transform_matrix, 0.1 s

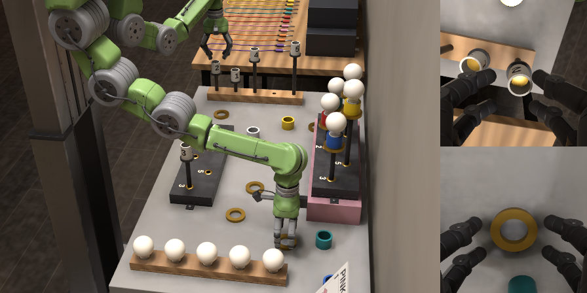R 594 -247 33, 0 0 -100, 0 100 0, 63, tips 18 -40 147, 18 39 147, -18 39 147, -18 -39 147. L 260 537 189, 1 -1 -100, -98 -18 -1, 36, tips 19 26 146, 18 -26 147, -18 -26 147, -18 25 147. Base. Camera 679 -1436 1121, -18 81 -56, 98 18 -4
right matrix: -1.000 0.000 -0.001 0.594 0.000 1.000 0.000 -0.247 0.001 0.000 -1.000 0.033; gripper: 0.063; thumb: 0.018 -0.040 0.147; index: 0.018 0.039 0.147; middle: -0.018 0.039 0.147; ring: -0.018 -0.039 0.147
left matrix: 0.178 -0.984 0.010 0.260 -0.984 -0.178 -0.012 0.537 0.014 -0.007 -1.000 0.189; gripper: 0.036; thumb: 0.019 0.026 0.146; index: 0.018 -0.026 0.147; middle: -0.018 -0.026 0.147; ring: -0.018 0.025 0.147
base: 0.000 0.000 0.000

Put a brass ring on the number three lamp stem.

right matrix: -1.000 0.000 -0.002 0.594 0.000 1.000 0.000 -0.248 0.002 0.000 -1.000 0.033; thumb: 0.018 -0.039 0.147; ring: -0.018 -0.040 0.147
left matrix: 0.179 -0.984 0.005 0.251 -0.984 -0.179 -0.006 0.544 0.007 -0.004 -1.000 0.179; gripper: 0.035; thumb: 0.018 0.026 0.146; index: 0.018 -0.026 0.146
